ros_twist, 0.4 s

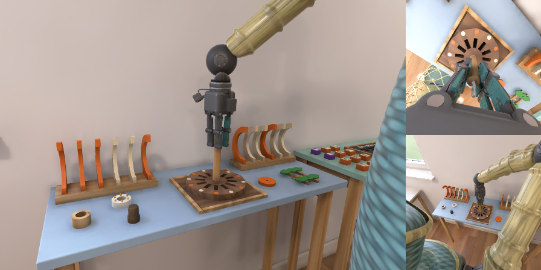R 654 -143 156, 0 0 -100, 21 -98 0, 19. Camera 106 321 348, 78 -58 -24, -59 -81 3

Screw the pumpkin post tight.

twist: {linear: {x: -0.001, y: -0.002, z: 0.002}, angular: {x: 0.00, y: 0.01, z: -2.24}}
gripper: {position: 0.015}
